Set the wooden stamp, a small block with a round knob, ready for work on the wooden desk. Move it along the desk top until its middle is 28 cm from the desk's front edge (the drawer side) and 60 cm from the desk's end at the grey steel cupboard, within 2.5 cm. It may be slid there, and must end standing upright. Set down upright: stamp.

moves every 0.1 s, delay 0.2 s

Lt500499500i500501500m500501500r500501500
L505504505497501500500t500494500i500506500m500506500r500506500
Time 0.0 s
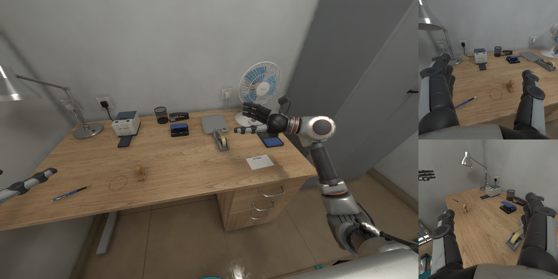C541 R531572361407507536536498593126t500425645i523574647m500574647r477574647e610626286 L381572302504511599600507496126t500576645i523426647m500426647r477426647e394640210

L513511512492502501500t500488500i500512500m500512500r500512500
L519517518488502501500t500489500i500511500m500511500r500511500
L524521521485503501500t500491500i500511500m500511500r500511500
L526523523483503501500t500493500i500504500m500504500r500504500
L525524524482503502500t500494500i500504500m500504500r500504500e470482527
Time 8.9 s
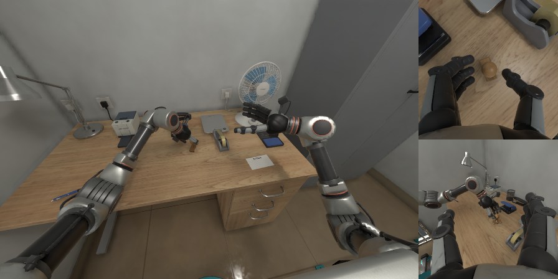C541 R531572361407507536536498593126t500425645i523574647m500574647r477574647e610626286 L474626393531585542581500441055t500537645i523464647m500464647r477464646e416604301

L486461481e486493500
L485460481e486490501
L487461482
L488466484
L490472487
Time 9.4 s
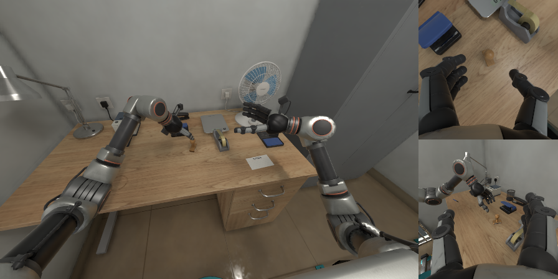C541 R531572361407507536536498593126t500425645i523574647m500574647r477574647e610626286 L467607384531585543581500441080t500550645i523452647m500452647r477452647e408601301

L493482491
L498493496
hold
hold
hold
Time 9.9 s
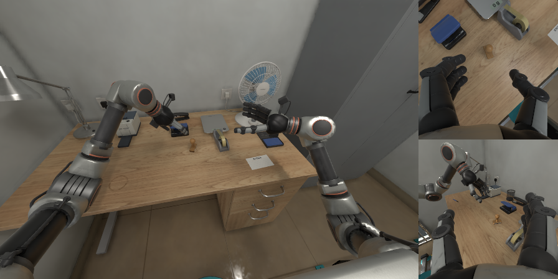C541 R531572361407507536536498593126t500425645i523574647m500574647r477574647e610626286 L462595378531585542581500441080t500550645i523452647m500452647r477452647e403596302

L500499500
hold
hold
hold
hold
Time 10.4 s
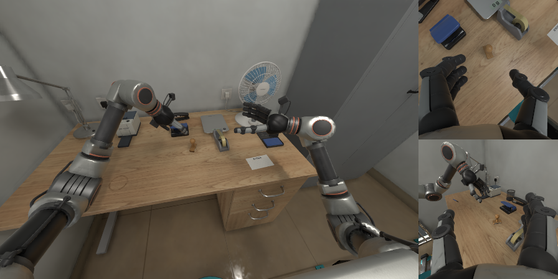C541 R531572361407507536536498593126t500425645i523574647m500574647r477574647e610626286 L463595378531585542581500441080t500550645i523452647m500452647r477452647e403596302

hold
hold
hold
hold
hold
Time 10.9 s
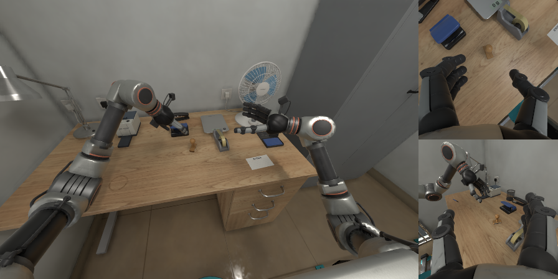C541 R531572361407507536536498593126t500425645i523574647m500574647r477574647e610626286 L463595378531585542581500441080t500550645i523452647m500452647r477452647e403596302

done
